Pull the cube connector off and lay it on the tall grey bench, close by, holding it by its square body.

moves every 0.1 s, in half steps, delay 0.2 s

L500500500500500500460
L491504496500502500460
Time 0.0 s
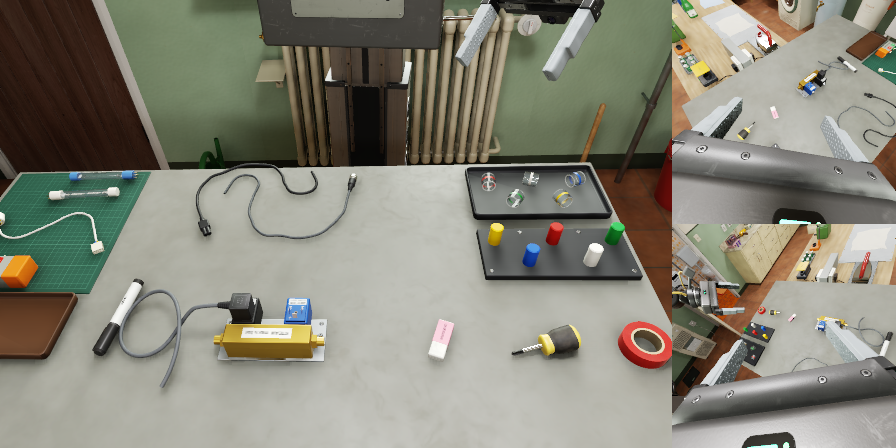C545 R465541420551552432416515448110e369512474 L544572381447561441439521576110e638547427

L479512491502506499460
L460526482505510497460
L438538471507514496473
L422548465507518496500
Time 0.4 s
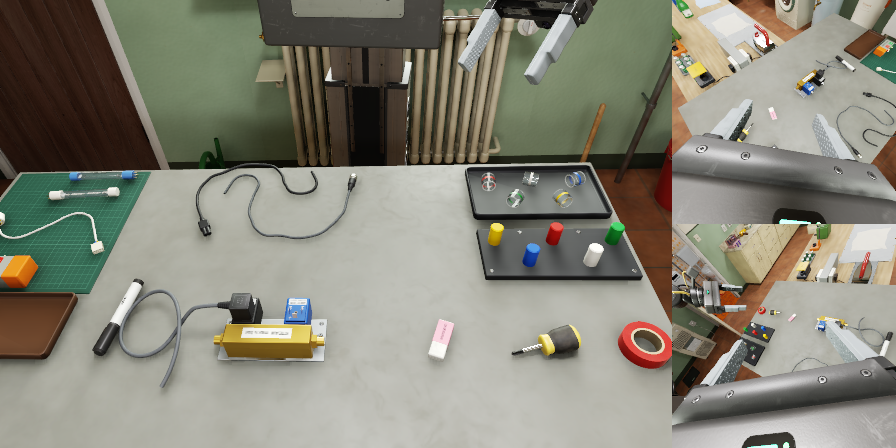C545 R465541421551552432416515448110e369512474 L541573380446561443441521578077e637547426

L415554463507520496500
L415556461507522494500
L415556463509522494500
L414558463509522495500
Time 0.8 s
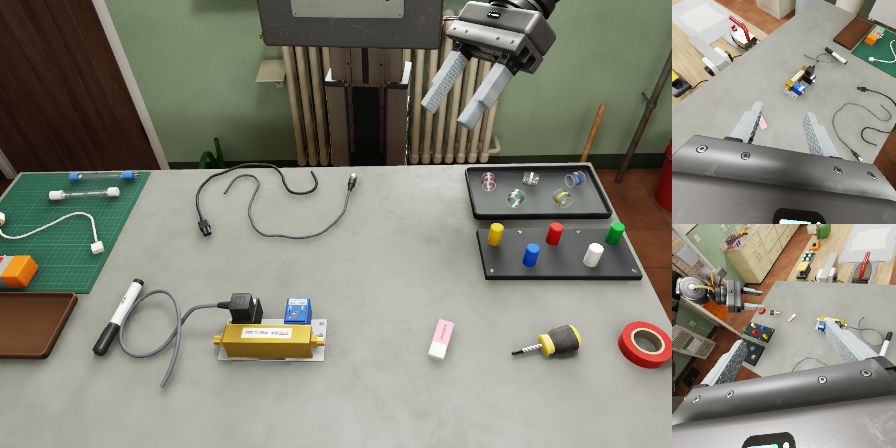C545 R465541420551552432416515448110e369512474 L525583372441566454452518586057e626551414

L412558464509522495500e423522452
L412558464507522496500
L414556463507522494500
L414560465509522494500
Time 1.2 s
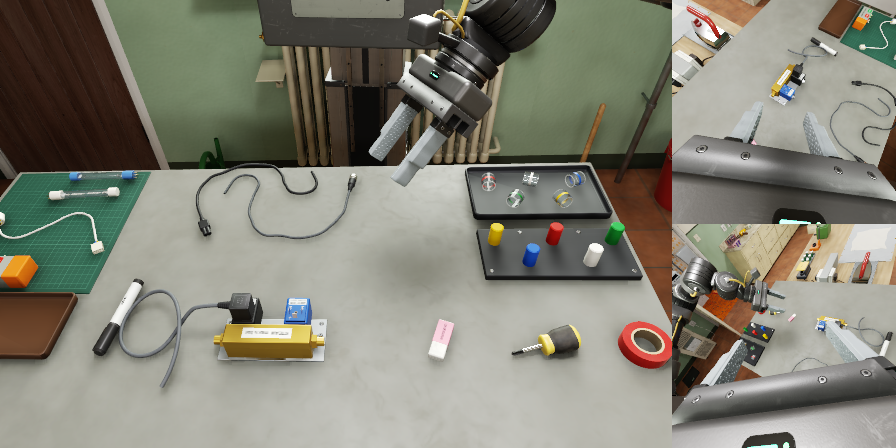C545 R465541420551552432416515448110e369512474 L507596365438572468468513594057e610557403

L415560467509522495500
L417560466507522496500
L417562468507522496500
L418564472507520494500
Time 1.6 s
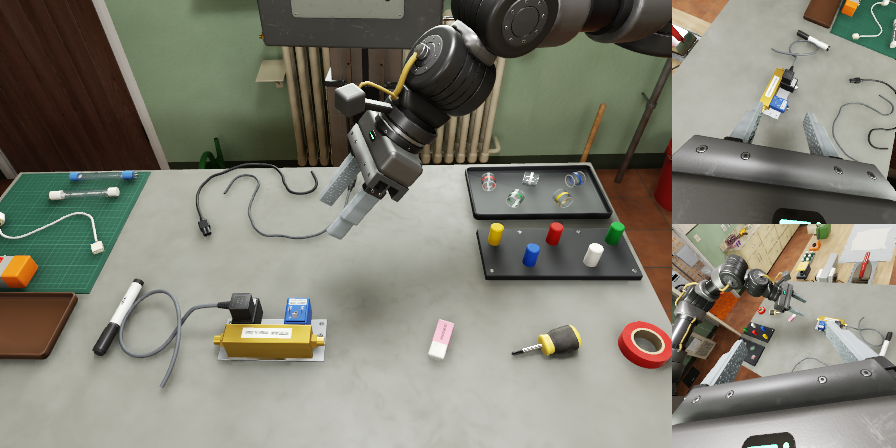C545 R465541420551552432416515448110e369512474 L490608357437576483484508598057e591562395

L421564476507520494500
L433558483507518496500
L447548489505514497500
L465534495503508497500
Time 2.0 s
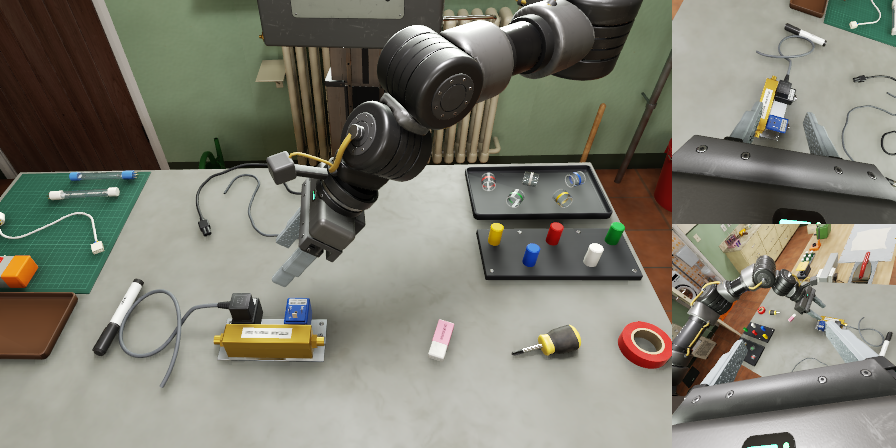C545 R465541420551552432416515448110e369512474 L473621352438579497499503600057e568565391

L481520499502506499500
L492510500
hold
hold
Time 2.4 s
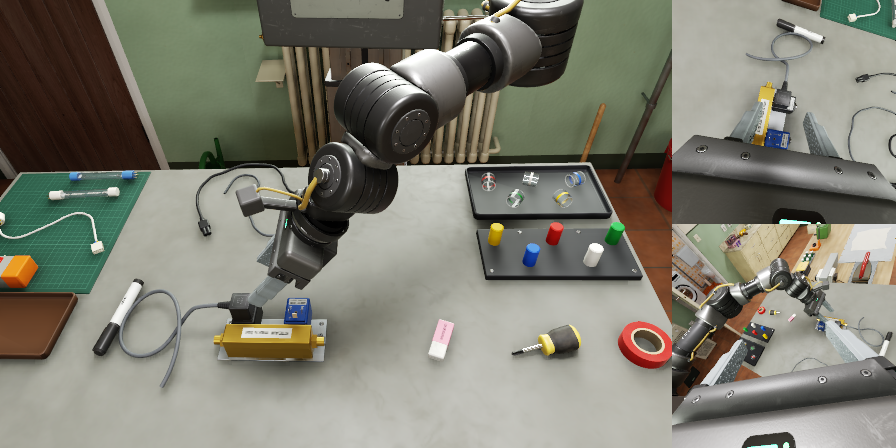C545 R465541420551552432416515448110e369512474 L466628351439579504506500600057e554566392

L500500500
hold
L494508500
L485522500
L475540500500498500500
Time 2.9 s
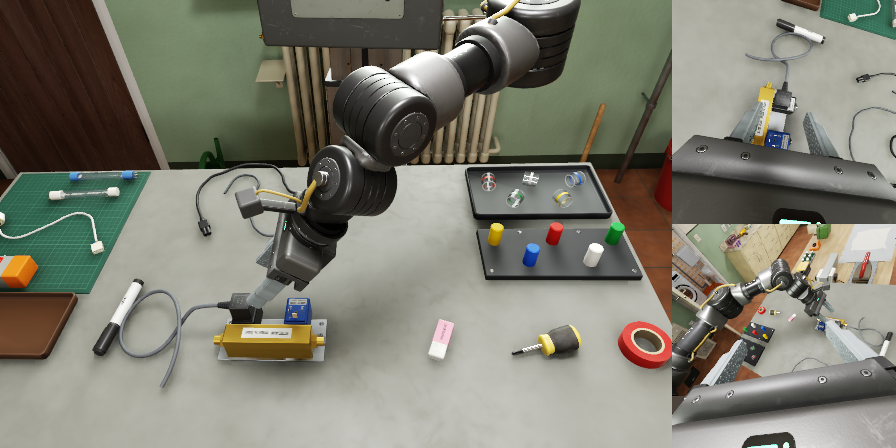C545 R465541420551552432416515448110e369512474 L466628351439579504506500600057e553567392

L467550501
L465550501
L471540499
L480530501
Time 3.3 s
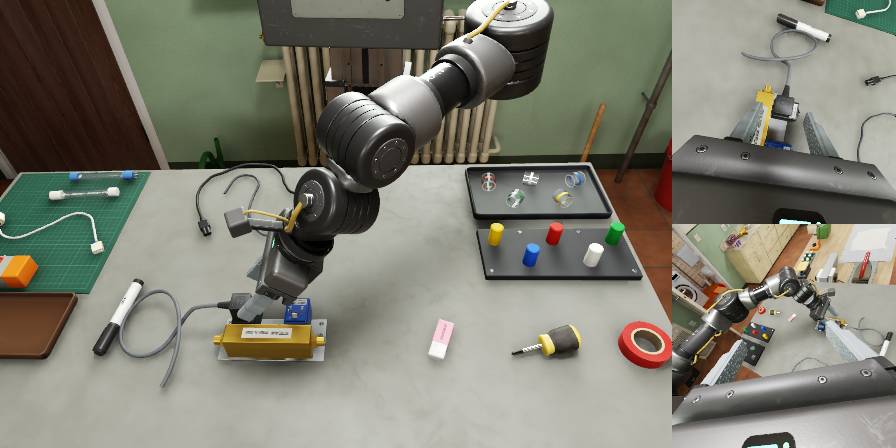C545 R465541420551552432416515448110e369512474 L460637351439579503505500600057e547571393

L484520500
L490514501
hold
L500502500499498498500
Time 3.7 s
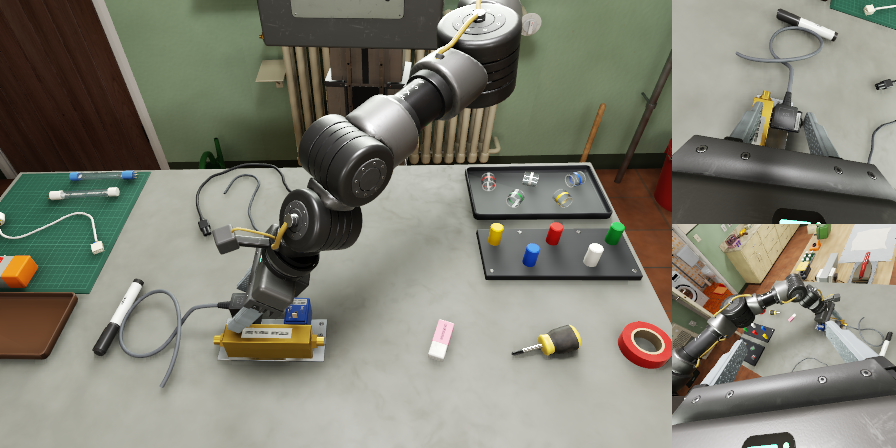C545 R465541420551552432416515448110e369512474 L456643351439579503505500600057e540575395

hold
L502498499
hold
hold
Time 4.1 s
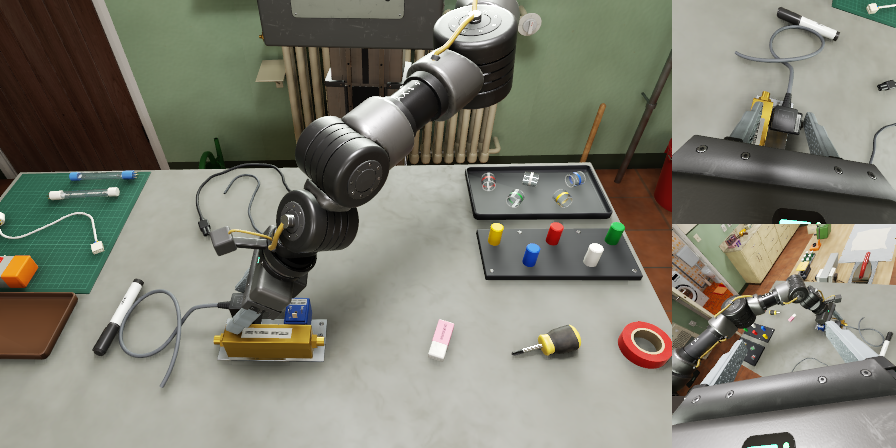C545 R465541420551552432416515448110e369512474 L456643351440580503504500600057e539575396

L500500500500500500460
L500500500500500500460
L500500500500500500460
L500500500500500500460
L500500500500500500467
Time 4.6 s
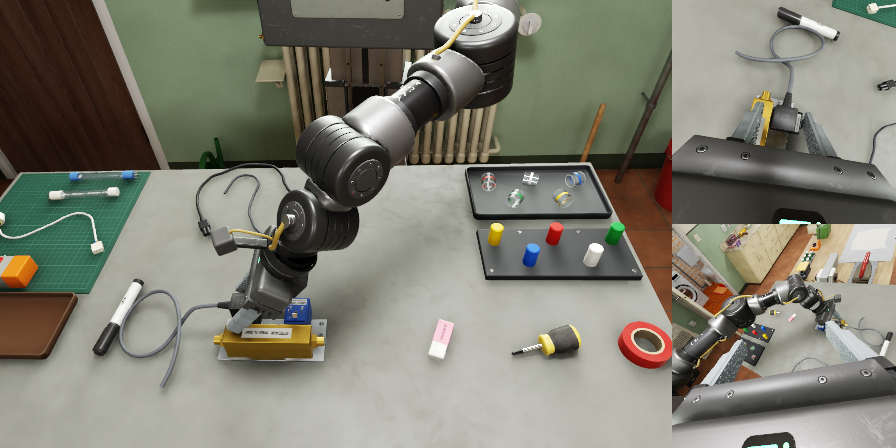C545 R465541420551552432416515448110e369512474 L456643351440580502504500600048e539575396

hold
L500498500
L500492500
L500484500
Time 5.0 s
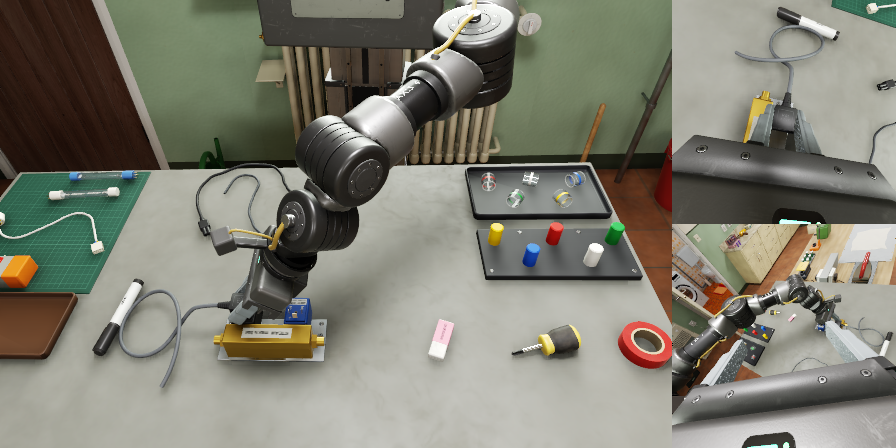C545 R465541420551552432416515448110e369512474 L456643351440580503504500600028e539575396

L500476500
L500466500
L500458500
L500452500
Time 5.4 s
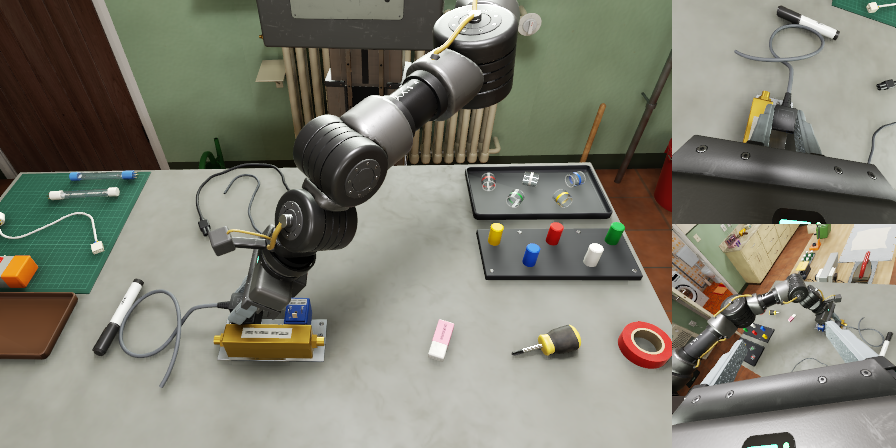C545 R465541420551552432416515448110e369512474 L456643351441581503504499600028e539574395

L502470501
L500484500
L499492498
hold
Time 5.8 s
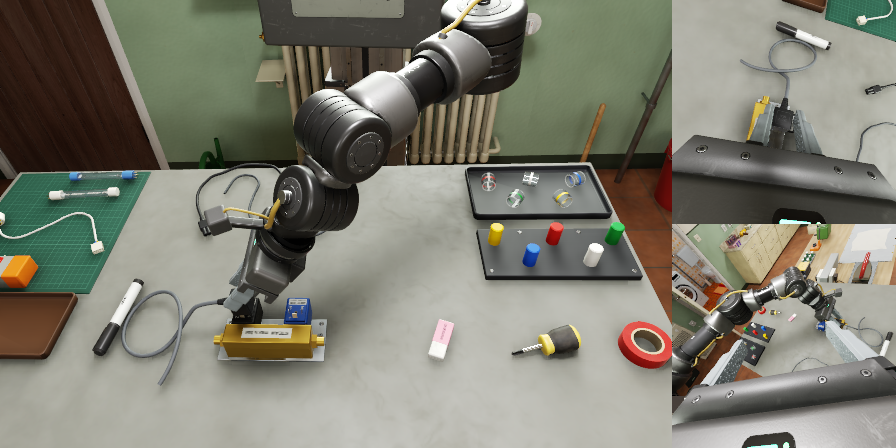C545 R465541421551552432416515448110e369512474 L456635351440580502504500600029e541570395

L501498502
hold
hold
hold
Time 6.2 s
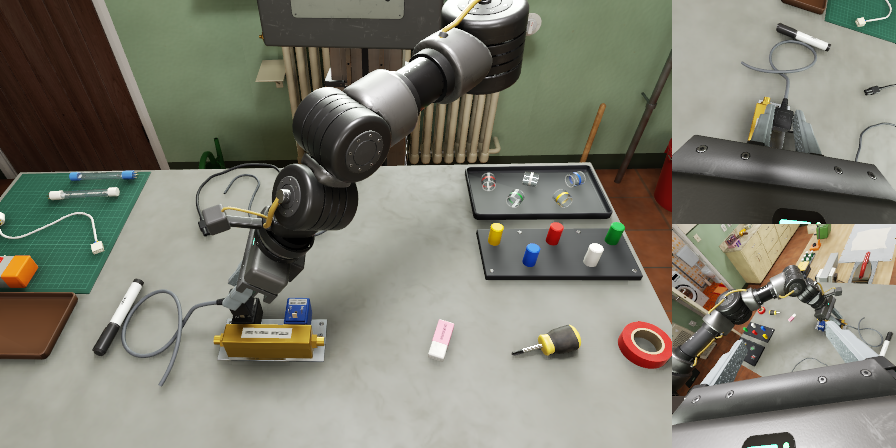C545 R465541420551552432416515448110e369512474 L456634351440580502504500600027e541569395

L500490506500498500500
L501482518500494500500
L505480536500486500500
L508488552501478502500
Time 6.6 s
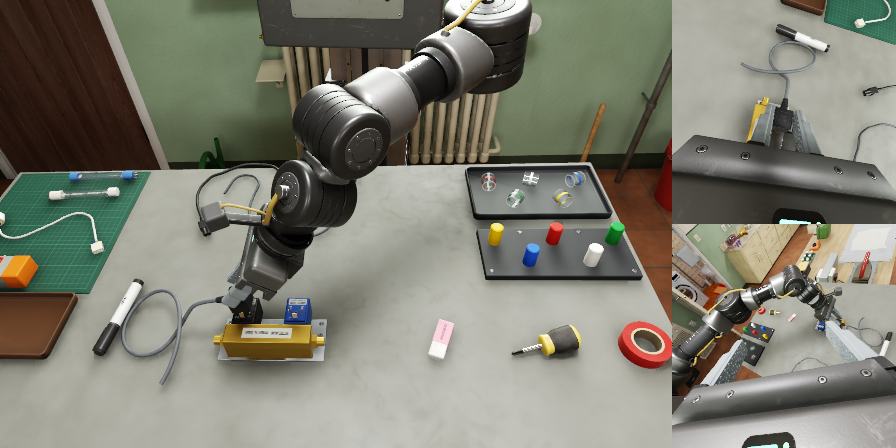C545 R465541420551552432416515448110e369512474 L456633352440580502503500600027e542569394

L508498562501474502500
L507514564501470502500
L505532557500470500500
L504548545502472499500
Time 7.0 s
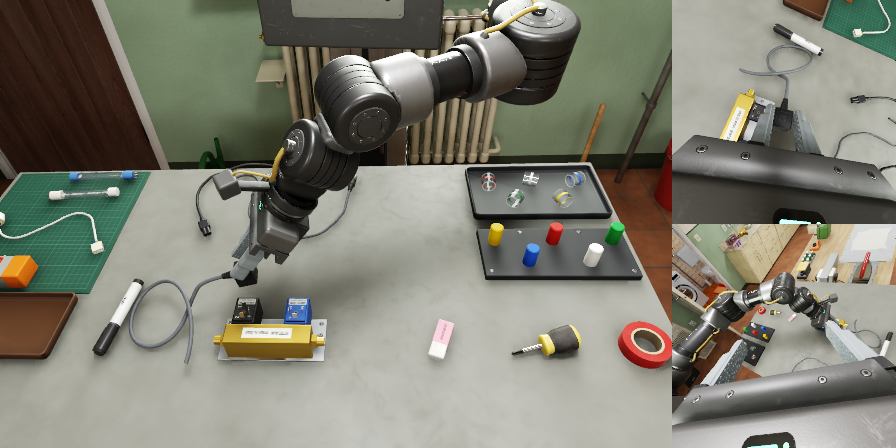C545 R465541420551552432416515448110e369512474 L457631363440580492487500599027e554573392

L503560528502478499500
L502564514500484500500
L502554506
L501542502
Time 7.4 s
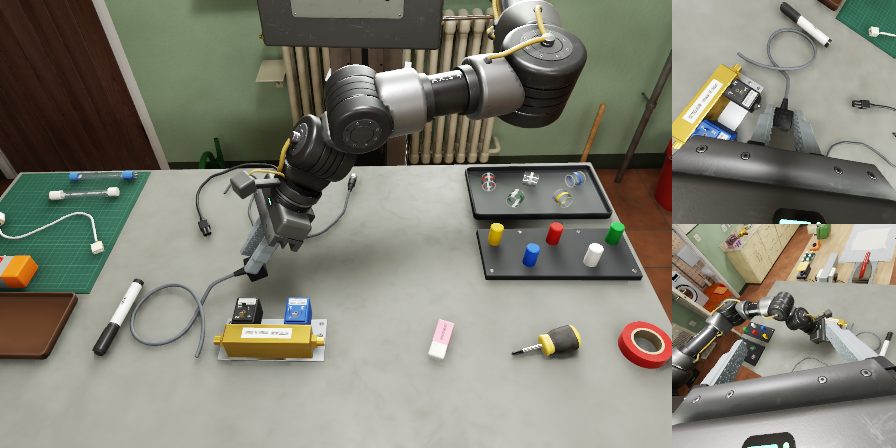C545 R465541420551552432416515448110e369512474 L458642371443580481469500595027e559582393

L500530500
L500522500
hold
L502508501
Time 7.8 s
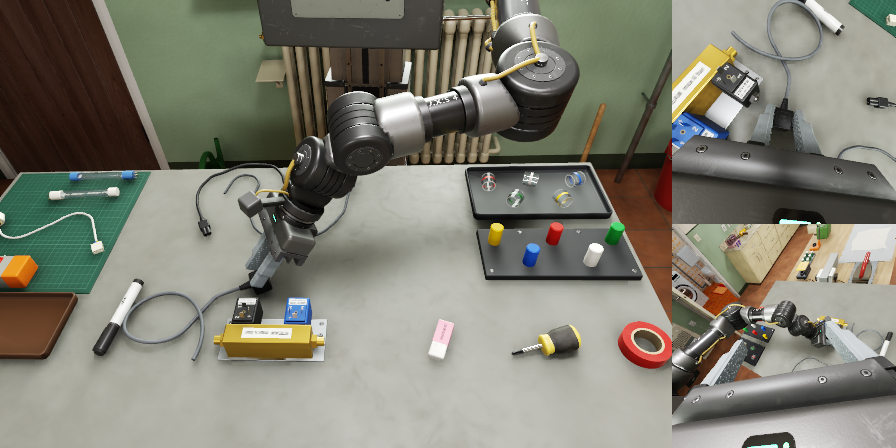C545 R465541420551552432416515448110e369512474 L458650371443579480467500594027e559588394

hold
hold
L500508500501500498525
hold
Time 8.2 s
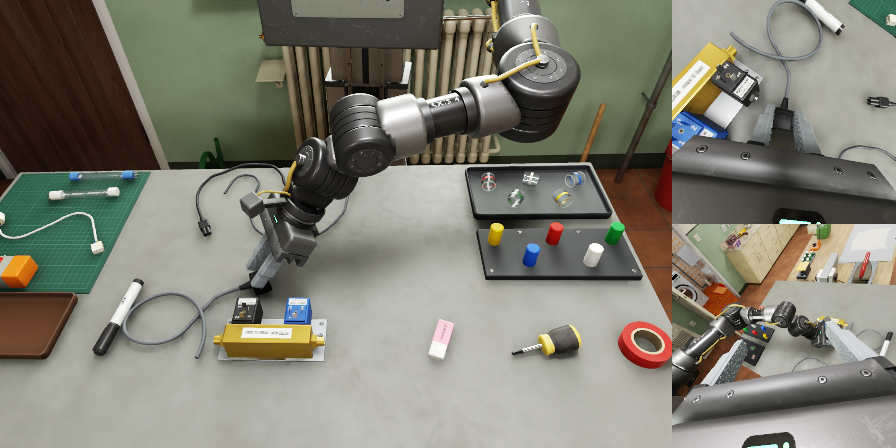C545 R465541421551552432416515448110e369512474 L458650371442579480467500594027e559588394

hold
L498506501
hold
hold
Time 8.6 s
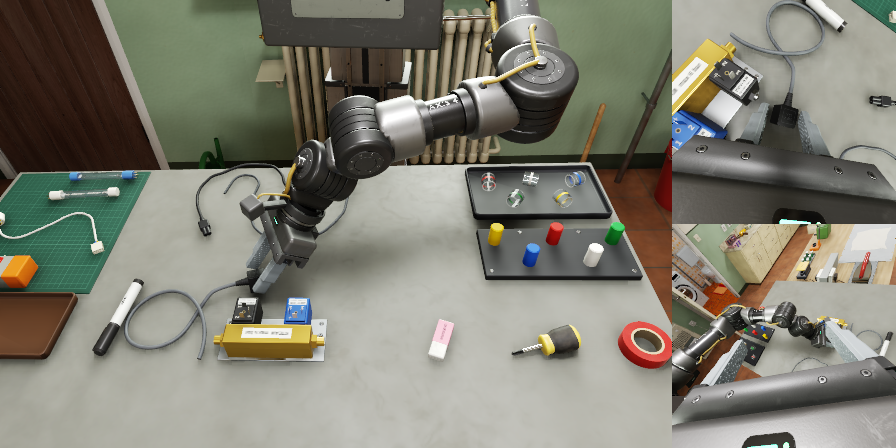C545 R465541420551552432416515448110e369512474 L458651371443580480467500594050e559589394

L502496501
L504484501
L506468500
R500500500 L514444505
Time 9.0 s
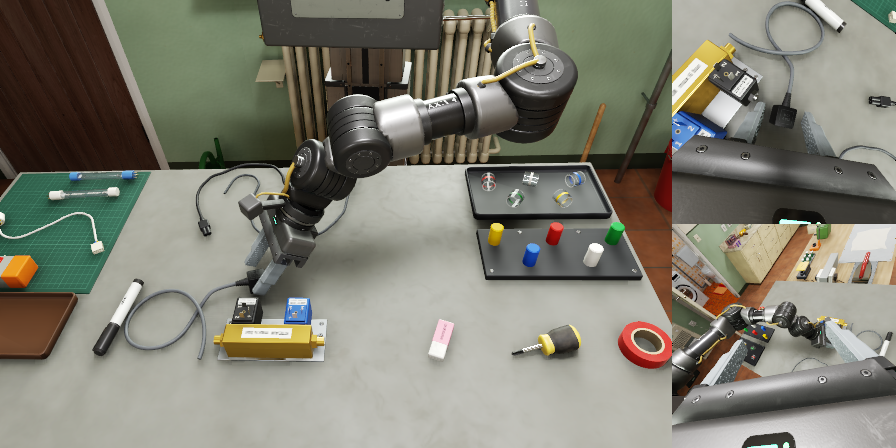C545 R465541421551552432416515448110e369512474 L458650371443580480467500594052e558589394

L521426509
L528416511
L530422513
L527436509500500500500
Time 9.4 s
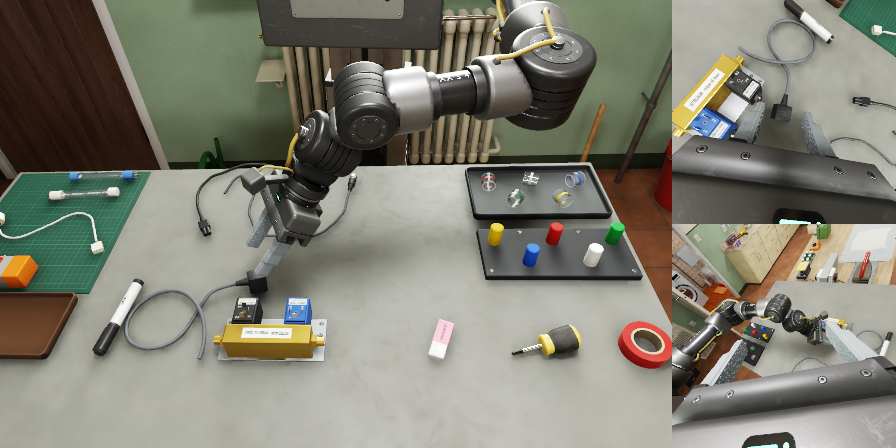C545 R465541420551552432416515448110e369512474 L461638372443580480467500594052e562582393

L522458506
L511480503
hold
hold
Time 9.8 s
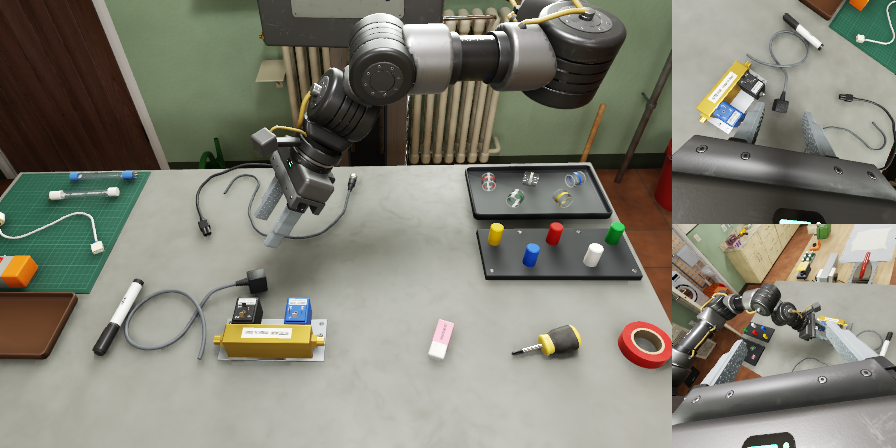C545 R465541421551552432416515448110e369512474 L467627374443580480466500594052e567574392

hold
hold
hold
hold
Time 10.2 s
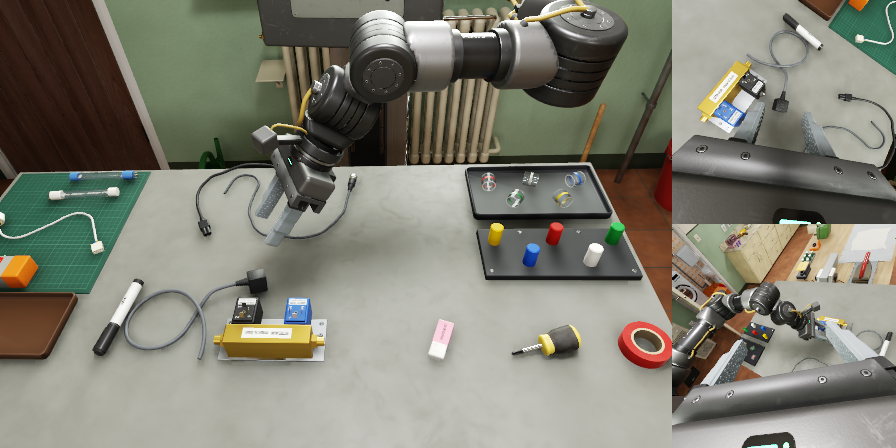C545 R465541420551552432416515448110e369512474 L467626374443580480467500594052e567574392

hold
hold
hold
hold
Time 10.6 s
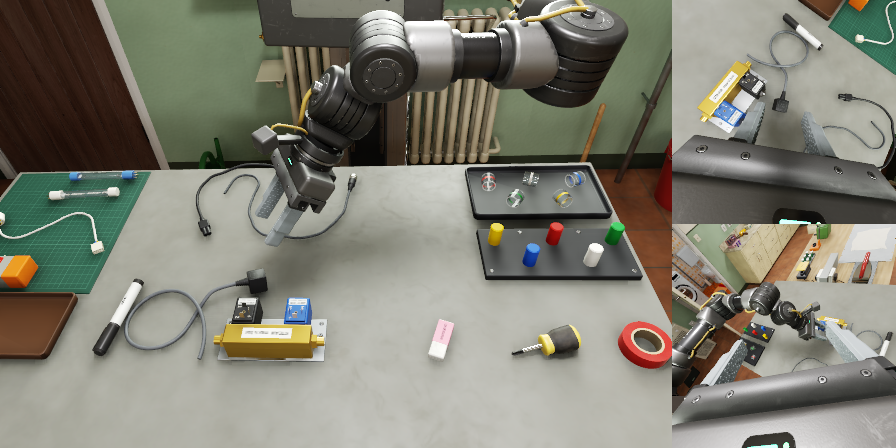C545 R465541420551552432416515448110e369512474 L467626374443580480467500594052e567574392

hold
hold
hold
hold
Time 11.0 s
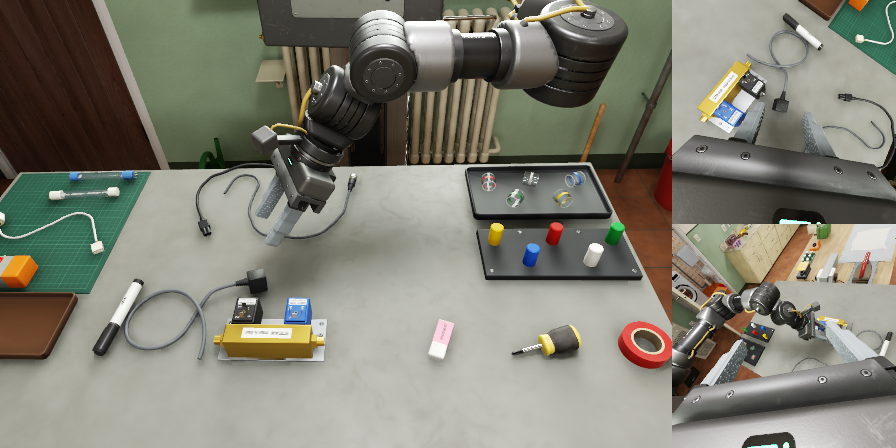C545 R465541420551552432416515448110e369512474 L467626374443580480467500594052e567574392

done
